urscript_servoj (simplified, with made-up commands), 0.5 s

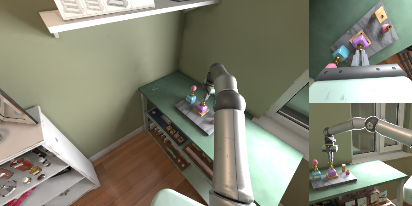R joints -11 64 -7 43 6 73 69, 745 110 173, 0 0 -100, -89 -46 0, 6. Torso joints 541. Base. Camera 6 182 794, 64 27 -72, 39 -92 0
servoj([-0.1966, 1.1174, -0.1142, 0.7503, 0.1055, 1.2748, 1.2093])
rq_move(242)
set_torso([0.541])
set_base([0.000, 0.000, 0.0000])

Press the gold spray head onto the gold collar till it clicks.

servoj([-0.1968, 1.1192, -0.1171, 0.7585, 0.1084, 1.2644, 1.2239])
rq_move(255)
